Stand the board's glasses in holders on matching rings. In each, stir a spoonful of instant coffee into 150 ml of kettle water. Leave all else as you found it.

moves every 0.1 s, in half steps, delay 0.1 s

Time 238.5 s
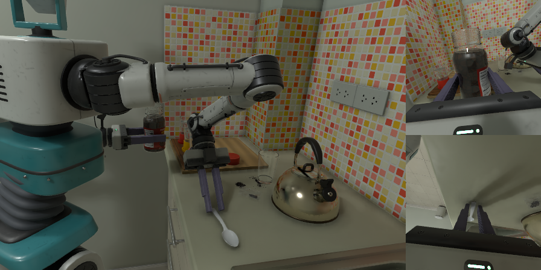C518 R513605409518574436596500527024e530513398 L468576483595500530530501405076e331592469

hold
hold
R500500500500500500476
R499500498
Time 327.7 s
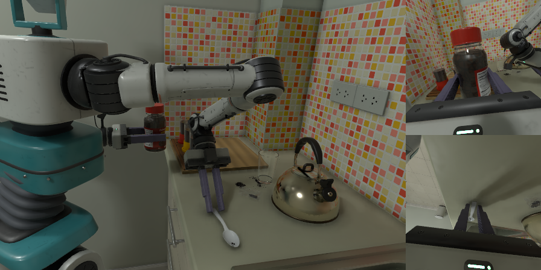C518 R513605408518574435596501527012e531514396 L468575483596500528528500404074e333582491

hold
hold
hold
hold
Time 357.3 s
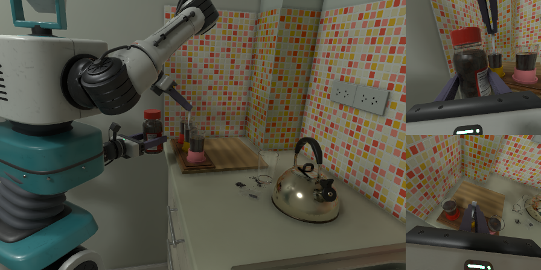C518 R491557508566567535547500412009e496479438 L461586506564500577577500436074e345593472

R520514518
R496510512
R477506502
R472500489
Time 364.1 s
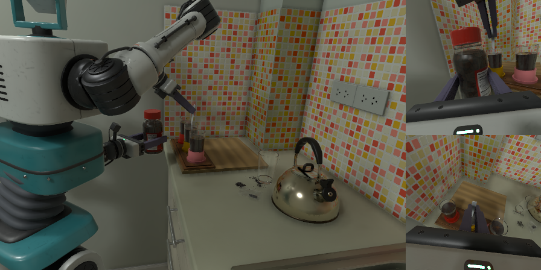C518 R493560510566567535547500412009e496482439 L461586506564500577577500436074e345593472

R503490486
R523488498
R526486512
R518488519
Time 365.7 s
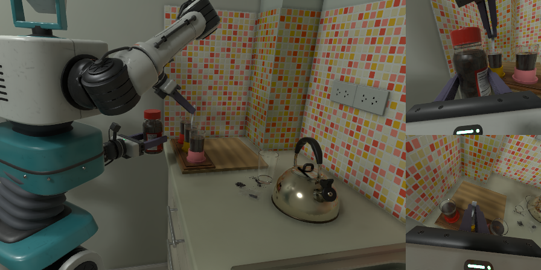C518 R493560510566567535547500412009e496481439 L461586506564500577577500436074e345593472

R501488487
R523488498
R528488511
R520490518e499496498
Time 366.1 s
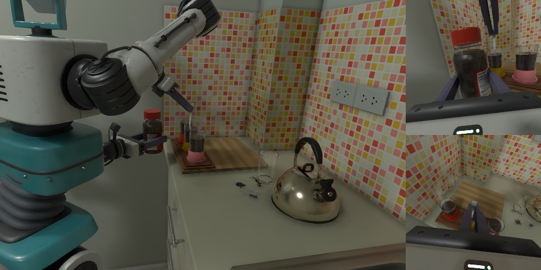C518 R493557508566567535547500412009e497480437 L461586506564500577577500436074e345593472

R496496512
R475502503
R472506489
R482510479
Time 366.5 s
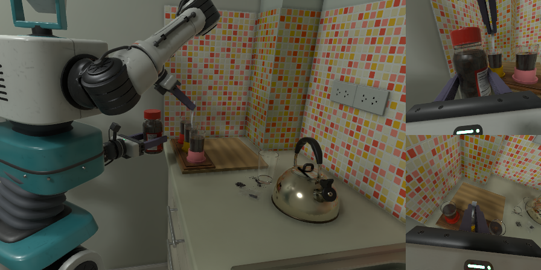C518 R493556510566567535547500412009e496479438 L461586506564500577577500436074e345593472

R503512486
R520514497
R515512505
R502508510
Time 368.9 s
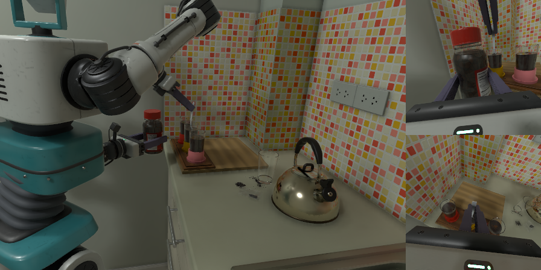C518 R493557509566567535547500412009e497479437 L461586506564500577577500436074e345593472

R499428498e495466474
R502430493
R504438483
R508454465
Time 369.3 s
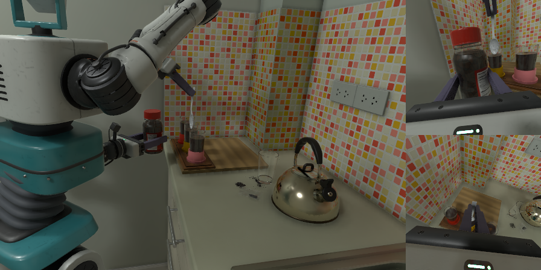C518 R493540509565567535547500412009e496472431 L461586506564500577577500436074e345593472

R512470446
R517486430
R518500423
R517514432
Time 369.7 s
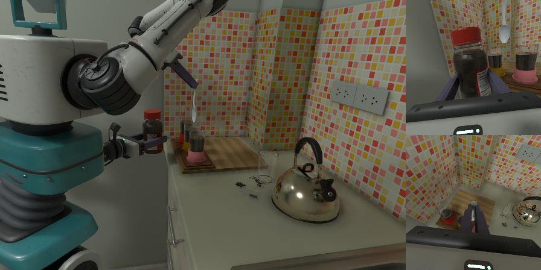C518 R496533498566567536548500412009e501468421 L461586506564500577577500436074e345593472

R512528446
R507546467e511508494
R504560483e505512513
R500566494e503520526
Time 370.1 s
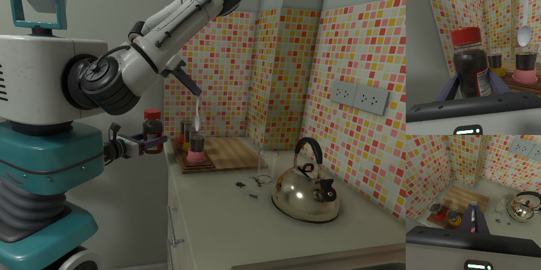C518 R499539486566567535547500412009e507469414 L461586506564500577577500436074e345593472

R499568498e504526533
R500564500e503526531
R500554500e502522527
R498538501
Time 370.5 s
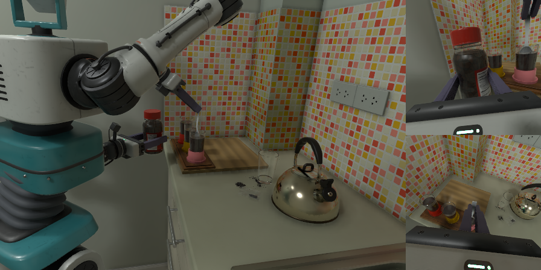C518 R499554485566567535547500412009e507474420 L461586506564500577577500436074e345593472

R498524501
hold
hold
hold
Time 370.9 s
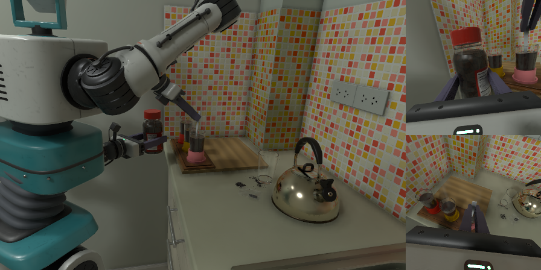C518 R499560485566567535547500412009e507477424 L461586506564500577577500436074e345592472

R502498495
R505494496
R512490504
R516488513
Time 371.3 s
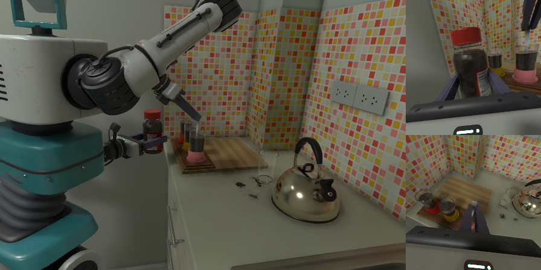C518 R499560484566567535547500412009e508477423 L461586506564500577577500436074e345592472

R500488511
R478488499
R472490489
R480494482
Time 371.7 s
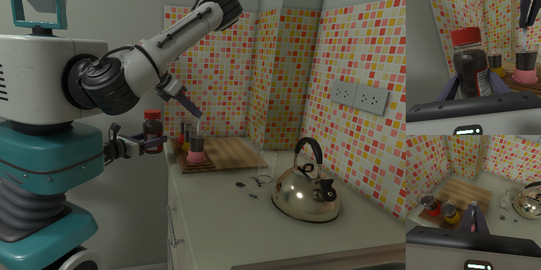C518 R499557486566567535547500412009e507476423 L461586506564500577577500436074e345592472

R503502486
R523506498
R526512512e508506493
R518514519
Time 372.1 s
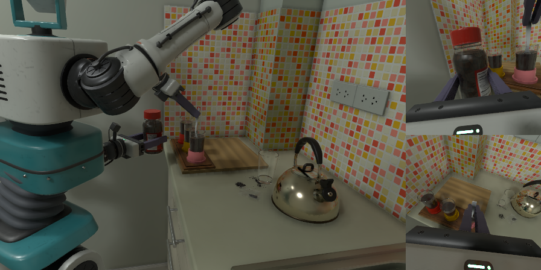C518 R499557484566567535547500412009e508476421 L461586506564500577577500436074e345592472

R497512514
R478510499
R474506486
R480500482
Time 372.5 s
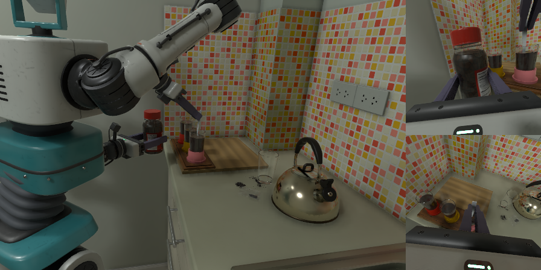C518 R499559486566567535547500412009e507477424 L461586506564500577577500436074e345593472

R501494487
R521490499
R526488512
R520486518
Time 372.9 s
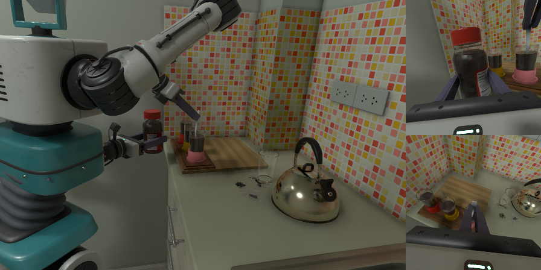C518 R499559484566567535547500412009e508477422 L461586506564500577577500436074e345593472

R499488513
R477492502
R472496489
R482502479e491490503
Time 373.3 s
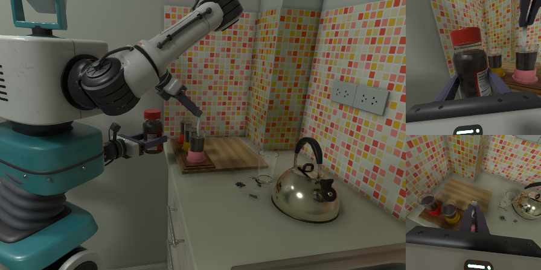C518 R499556486566567535547500412009e507476422 L461586506564500577577500436074e345593472

R503506486
R521510499
R526514512
R520514518
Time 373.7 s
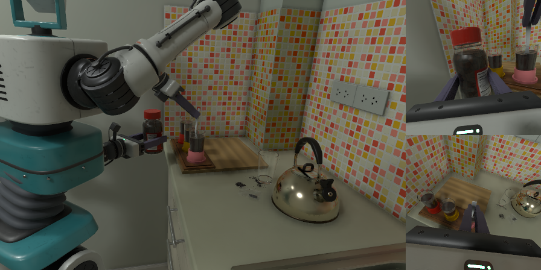C518 R499557484566567535547500412009e508476422 L461585506564500577577500436074e345593472

R498510511
R477506500
R472500489
R482496481
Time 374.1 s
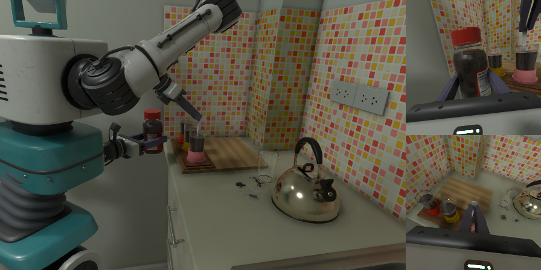C518 R500560486566567535547500412009e507477424 L461586506564500577577500436074e345593472

R503490486
R521486499
R526488512
R520488518
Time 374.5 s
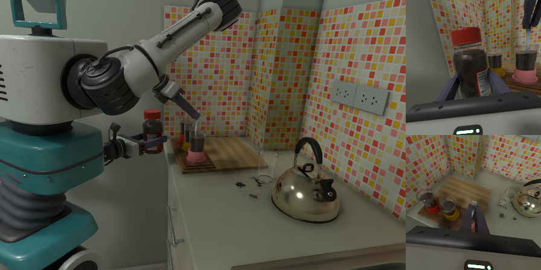C518 R499558484566567535547500412009e508477422 L461586506564500577577500436074e345593472

R499490513e491492503
R477496502
R472502487
R480506480
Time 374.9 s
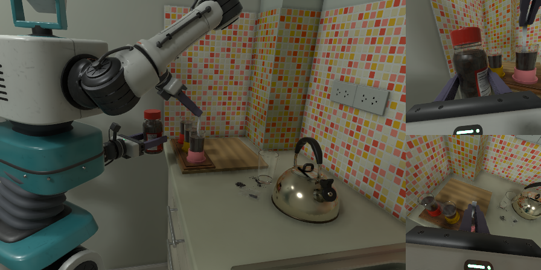C518 R499556486566567535547500412009e507476422 L461586506564500577577500436074e345593472

R503510486
R523514498
R526514512
R518510519
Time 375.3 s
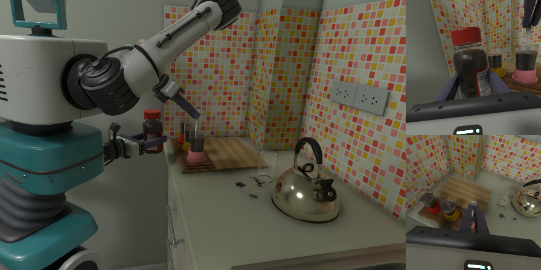C518 R498558484566567535547500412009e508476422 L461585506564500577577500436074e345593472

R496506512
R479502501
R474494488
R480490480
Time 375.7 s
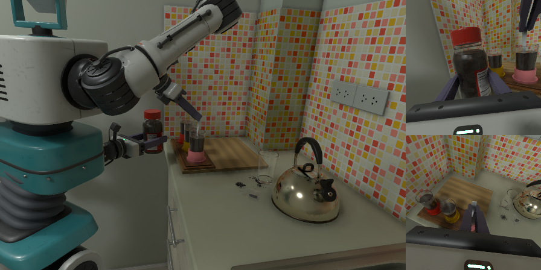C518 R499560486566567535547500412009e508478424 L461586506564500577577500436074e345593472

R501486487e501488485
R523486498e508490476
R528490511
R518492519
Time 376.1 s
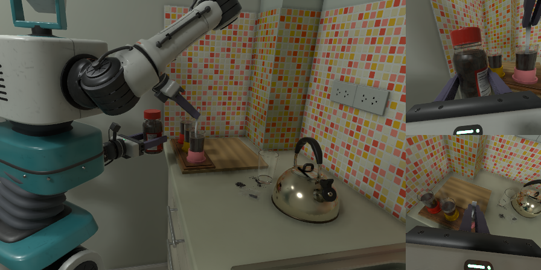C518 R499557484566567535547500412009e508476421 L461586506564500577577500436074e345593472

R497496514
R477500502
R474506488
R482512479
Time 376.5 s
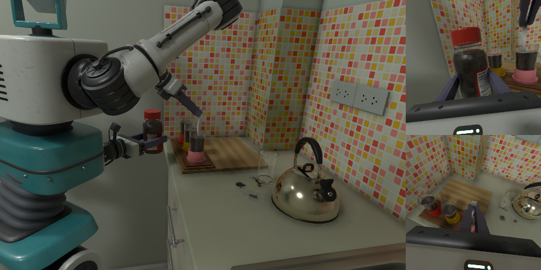C518 R499556486566567535547500412009e507476422 L461586506564500577577500436074e345593472

R503514486
R520512497
R515510505
R502506510
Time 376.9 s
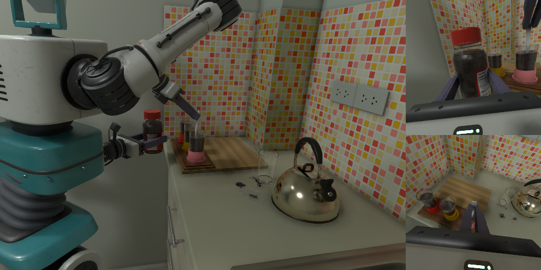C518 R499559484566567535547500412009e508477422 L461586506564500577577500436074e345593472

R496504506
hold
hold
R501496497
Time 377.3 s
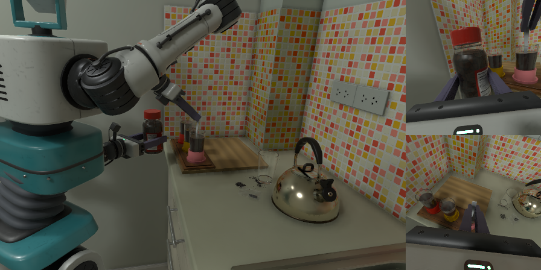C518 R499560485566567535547500412009e508478424 L461586506564500577577500436074e345593472

R505494496
R512490504
R516488513
R498486511
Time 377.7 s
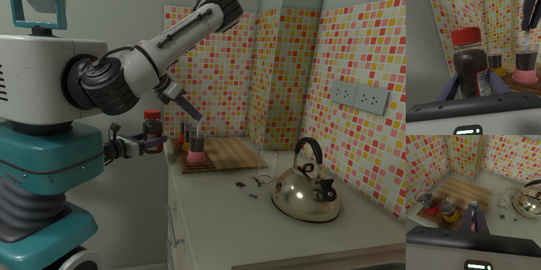C518 R500559485566567535547500412009e509477422 L461586506564500577577500436074e345593472

R477488500
R472490489e484486508
R482496481e489488500
R503502486
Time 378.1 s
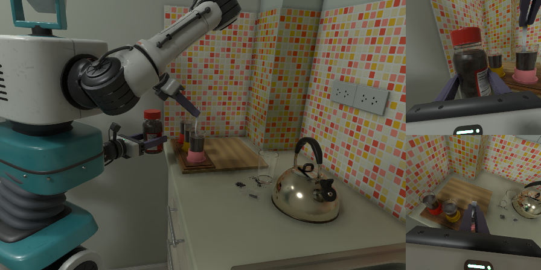C518 R497556485566567535547500412009e507475423 L461586506564500577577500436074e345593472

R523508498
R526512512
R518512519
R496512512
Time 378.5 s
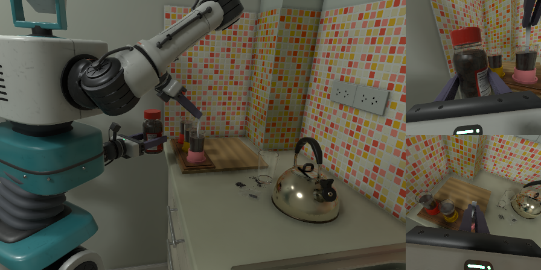C518 R500558485566567535547500412009e508476421 L461586506564500577577500436074e345593472

R478510499
R474506488
R480500482
R501496487
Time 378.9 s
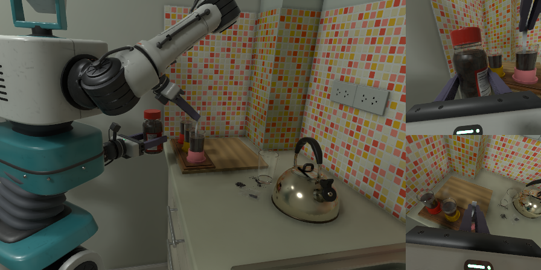C518 R497560485566567535547500412009e507477425 L461586506564500577577500436074e345593472

R523490498
R528488511
R518486519e501494491
R497488514
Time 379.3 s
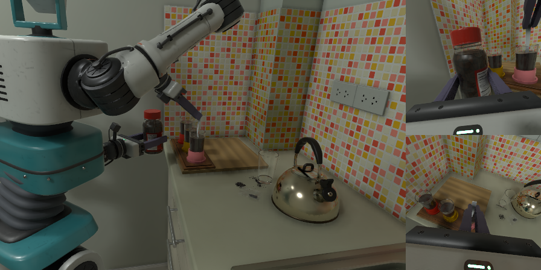C518 R500558485566567535547500412009e509477421 L461586506564500577577500436074e345593472

R477490502
R474496488
R482502479
R503506486
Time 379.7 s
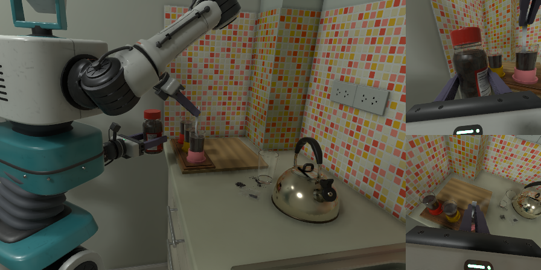C518 R497556485566567535547500412009e507475423 L461586506564500577577500436074e345593472

R521510499
R526514512
R520514518
R496510512
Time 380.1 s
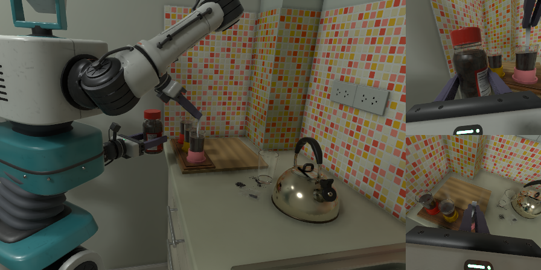C518 R500558485566567535547500412009e509477422 L461586506564500577577500436074e345593472

R477506500
R472500489
R482496481e490488502
R503490486
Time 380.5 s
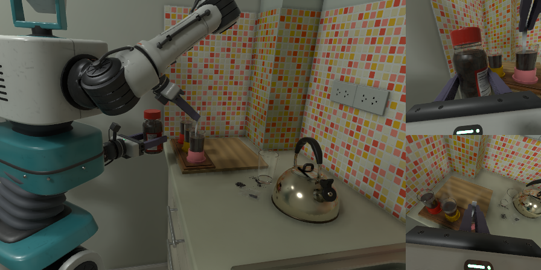C518 R497560485566567535547500412009e507478425 L461586506564500577577500436074e345593472

R521488499
R526488512
R520486518
R498490511
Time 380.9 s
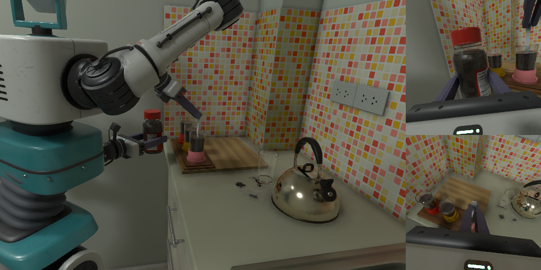C518 R500558484566567535547500412009e508476421 L461586506564500577577500436074e345593472

R477496502
R472502489
R480506480
R503510486
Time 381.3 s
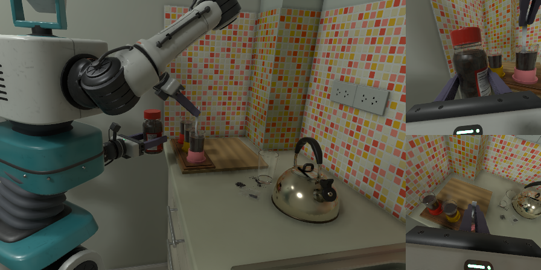C518 R497556485566567535547500412009e507476423 L461586506564500577577500436074e345593472

R523514498
R526514512
R518510519
R496506512
